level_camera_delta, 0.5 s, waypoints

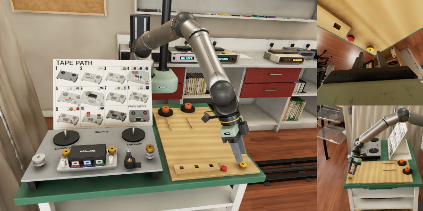R 304 450 550, 39 89 -25, 55 0 84, 39. Base. Camera 509, 2 45 89, 100 -5 0

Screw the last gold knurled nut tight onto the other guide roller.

R513532491500500499500 B500500500
